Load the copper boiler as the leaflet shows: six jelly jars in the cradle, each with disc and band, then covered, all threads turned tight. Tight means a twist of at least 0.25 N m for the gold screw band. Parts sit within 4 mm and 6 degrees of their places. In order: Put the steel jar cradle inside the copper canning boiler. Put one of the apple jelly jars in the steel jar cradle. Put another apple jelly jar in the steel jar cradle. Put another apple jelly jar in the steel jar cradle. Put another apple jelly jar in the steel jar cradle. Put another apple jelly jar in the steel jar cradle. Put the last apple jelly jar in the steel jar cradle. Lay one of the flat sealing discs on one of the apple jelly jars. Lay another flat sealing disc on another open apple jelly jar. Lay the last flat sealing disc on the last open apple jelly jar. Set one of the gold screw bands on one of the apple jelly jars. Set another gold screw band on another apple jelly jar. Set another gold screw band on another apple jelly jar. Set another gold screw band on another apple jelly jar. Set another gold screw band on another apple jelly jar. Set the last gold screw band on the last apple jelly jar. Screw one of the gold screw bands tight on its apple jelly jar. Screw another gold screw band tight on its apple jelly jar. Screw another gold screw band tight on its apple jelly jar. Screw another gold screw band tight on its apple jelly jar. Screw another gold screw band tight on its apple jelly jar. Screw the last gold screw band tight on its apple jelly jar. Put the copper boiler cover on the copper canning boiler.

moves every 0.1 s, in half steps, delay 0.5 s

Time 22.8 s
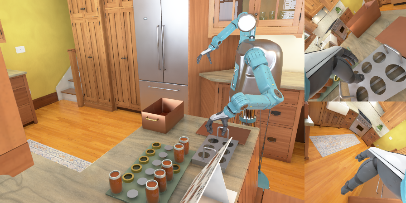C521 R616609778500600500402500521096t515488623i521606624m504606625e698519775 L580649519500600500586500448045t515483624i524423625m507423625e657613542

L500556500
L500548500
L500528500
hold
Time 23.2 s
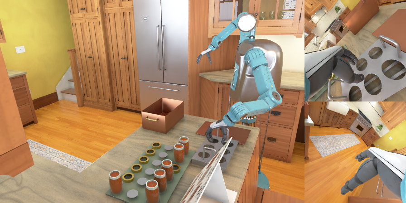C521 R616609778500600500402500521096t515488623i521606624m504606625e698519775 L581663519500600500586500448045t515483624i524423625m507423625e657617545

hold
Lt500497500i500503500m500503500
Lt500495500i500505500m500505500
Lt500495500i500505500m500505500
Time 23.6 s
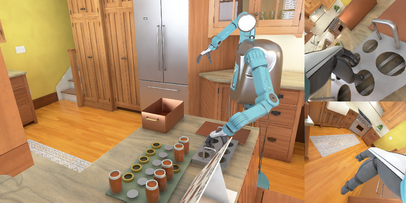C521 R616609778500600500402500521096t515488623i521606624m504606625e698519775 L581675519500600500586500448045t515483624i524423625m507423625e654620547

Lt500495500i500505500m500505500
Lt500496500i500505500m500505500
Lt500496500i500505500m500505500
Lt500496500i500505500m500505500
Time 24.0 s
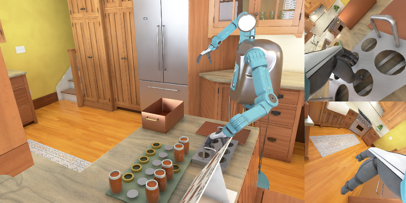C521 R616609778500600500402500521096t515488623i521606624m504606625e698519775 L581676519500600500586500448042t515482624i524425625m507425625e654620548

Lt500495500i500505500m500505500
Lt500495500i500505500m500505500
Lt500495500i500505500m500505500
Lt499495500i500505500m500505500
